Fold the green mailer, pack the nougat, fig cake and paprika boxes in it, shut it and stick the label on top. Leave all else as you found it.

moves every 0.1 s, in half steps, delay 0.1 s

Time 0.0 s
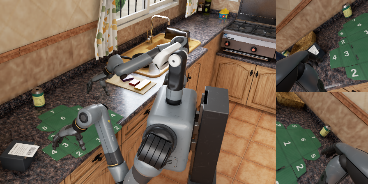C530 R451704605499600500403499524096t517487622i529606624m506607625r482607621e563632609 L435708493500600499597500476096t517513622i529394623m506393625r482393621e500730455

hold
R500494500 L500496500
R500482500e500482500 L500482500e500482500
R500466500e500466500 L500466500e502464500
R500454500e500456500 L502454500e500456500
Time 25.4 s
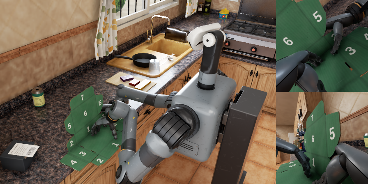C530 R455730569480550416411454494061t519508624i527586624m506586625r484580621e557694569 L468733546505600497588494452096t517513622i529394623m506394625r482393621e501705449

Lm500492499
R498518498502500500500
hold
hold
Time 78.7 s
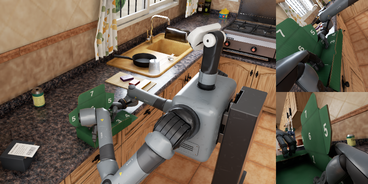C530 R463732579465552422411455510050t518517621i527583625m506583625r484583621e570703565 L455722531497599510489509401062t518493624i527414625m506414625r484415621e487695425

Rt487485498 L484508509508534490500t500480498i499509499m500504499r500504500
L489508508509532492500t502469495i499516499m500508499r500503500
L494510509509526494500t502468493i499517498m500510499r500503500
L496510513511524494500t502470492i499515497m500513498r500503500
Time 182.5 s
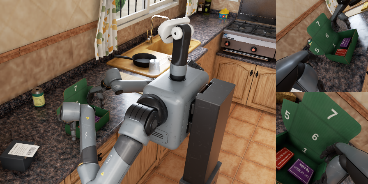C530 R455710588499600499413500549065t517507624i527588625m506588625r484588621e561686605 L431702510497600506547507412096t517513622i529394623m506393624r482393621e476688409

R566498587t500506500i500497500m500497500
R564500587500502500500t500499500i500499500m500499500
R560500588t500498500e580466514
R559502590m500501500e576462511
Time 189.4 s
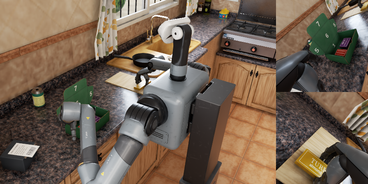C530 R517729686500600500415500552045t517515624i526577625m506577625r485576621e598668609 L431702511497600506547507412096t517513622i529394623m506393624r482393621e476688409

R491404484
R478406460
R463428436
R451462420498498500500
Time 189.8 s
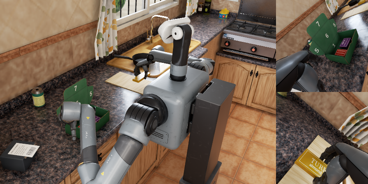C530 R512711678500600500415500552045t517515624i526577625m506577625r485576621e603659610 L431702510497600506547507412096t517513622i529394623m506393624r482393621e476688409

R445486411
R443498409500498500500
R443498407
R444498405
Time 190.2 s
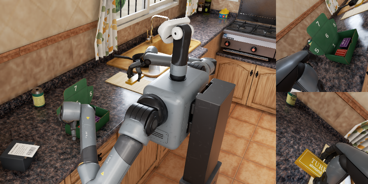C530 R500709659500600500414500551045t517515624i526577625m506577625r485576621e604661609 L431702511497600506547507412096t517513622i529394623m506393624r482393621e476688409

R444500405
R443498407498498500500
R443498407
R443500407500498500500
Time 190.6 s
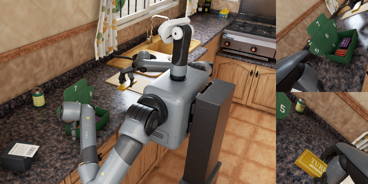C530 R488709638500600500414500551045t517515624i526577625m506577625r485576621e599666610 L431702511497600506547507412096t517513622i529394623m506393624r482393621e476688409

R445500407500498500500
R445498407
R442498406
R442500406500498500500
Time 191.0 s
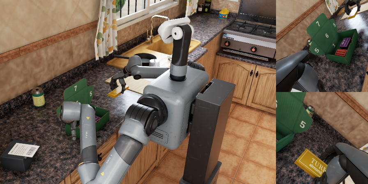C530 R474709615500600500413500550045t517515624i526577625m506577625r485576621e587674610 L431702511497600506547507412096t517513622i529394623m506393624r482393621e476688409

R441500408
R441500410
R439502410
R439504410498498500500
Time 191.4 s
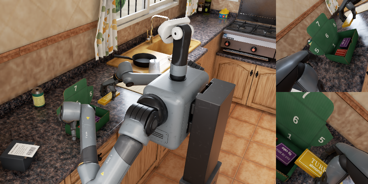C530 R463709598500600500413500550045t517515624i526577625m506577625r485576621e571682608 L431702511497600506547507412096t517513622i529394623m506393624r482393621e476688409

R439506410e416520480
R437506411
R438506413
R437504411
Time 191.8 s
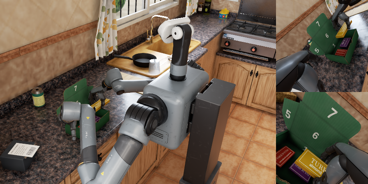C530 R449711578500600499413501549045t517515624i526577625m506577625r485576621e552687602 L431702511497600506547507412096t517513622i529394623m506393624r482393621e476688409

R440504416
R463502448
R491500484500500502500
R502498502
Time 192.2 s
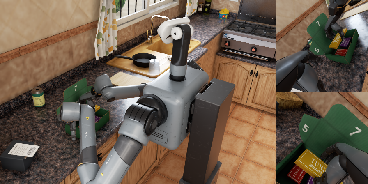C530 R441712566500600499413500549045t517516624i526577625m506577625r485576621e541688596 L431702510497600506547507412096t517513622i529394623m506393624r482393621e476688409

hold
hold
R500500500
hold
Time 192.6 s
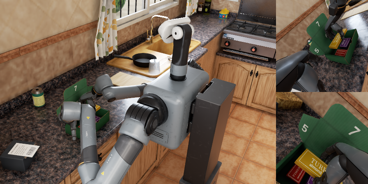C530 R441712567499600499413500549045t517516624i526577625m506577625r485576621e541688596 L431702511497600506547507412096t517513622i529394623m506393624r482393621e476688409

hold
hold
Rt500511499i500494499m500496499
hold
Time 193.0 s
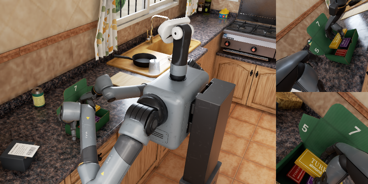C530 R441712567499600499413500549045t517515624i526577625m506577625r485576621e541688596 L431702511497600506547507412096t517513622i529394623m506393624r482393621e476688409

hold
hold
hold
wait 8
R500528500
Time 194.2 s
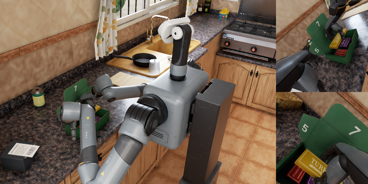C530 R441712567499600499413500549045t517515624i526577625m506577625r485576621e541688596 L431702511497600506547507412096t517513622i529394623m506393624r482393621e476688409

R498556500e512508498
R498560498
R500548500t500508499i500496499m500498499
R502538500t500503500i500499500m500499500r500499500
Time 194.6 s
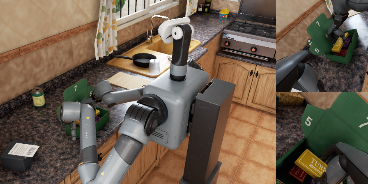C530 R441722567499600499413500549045t517515624i526577625m506577625r485576621e544690595 L431702511497600506547507412096t517513622i529394623m506393624r482393621e476688409

R500526500t500499500i500501500m500501500r500501500
R500514500t500499500i500501500m500501500r500502500
Rt500498500i500502500m500502500r500502500
Rt500498500i500502500m500503500r500503500
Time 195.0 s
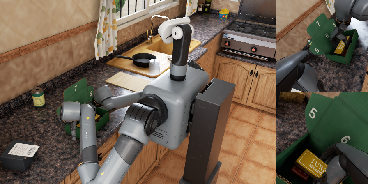C530 R441727567499600499413500549048t516513624i526578625m506578625r485578621e545691594 L431702510497600506547507412096t517513622i529394623m506393624r482393621e476688409

Rt500495500i501506500m500506500r499506500
Rt500493500i501507500m500507500r499508500
Rt500495500m500506500
hold
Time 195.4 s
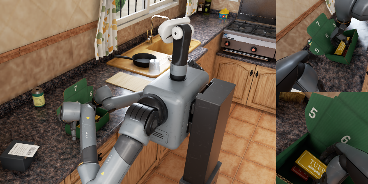C530 R441727567499600499413500549062t516507624i527585625m506585625r484586621e545691594 L431702510497600506547507412096t517513622i529394623m506393624r482393621e476688409

hold
hold
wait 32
R500494500t501498500i500502500m500502500r500502500 L504506511500502500500t500495501i500501500m500502500r500502500
R502480500i500503500m500503500r500503500 L510510520t499487501i499506501m500507500r501507500
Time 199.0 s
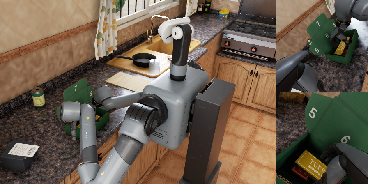C530 R441727567499600499413500549063t516506624i527586625m506587625r484587621e545691594 L431702511497600506546507412096t517513622i529394623m506393624r482393621e476688410

R504450499 L511512524500502500500t499483501i499511501m500513500r501512500
R504422499502500502500t500501500i500499500m500499500r500499500 L511514524500504500500t500486501i499515501m500513501r501511500
R504406499508498511500t500504500i500497500e489478516 L513514524500504500500t500494500i499513500m500513500r501511500
R504404499512500520500t500501500i500499500e496478519 L513512524t500498500i500502500m500502500
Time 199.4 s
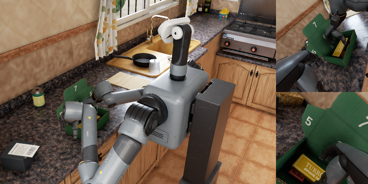C530 R441712567496600502413495548065t517506624i527587625m506588625r484588621e543688597 L434705517497600506544506410070t517495624i528410625m506408625r483406621e474689413

R502412502515500525500t500505500i500496500m500495500r500495500 L513512524500502500500t500489500i500502501m500502500r501506500
R501420506516500529500t500503500i500496500m500495500 L511512524500504500500t500497500i500502500m500502500r500501500
R499424506517500531500m500495500r500495500 L511514524500504498500m500505500r500504500
R499426506518500531500t500503500i500495500m500495500r500495500 L511514524500504498500m500505500
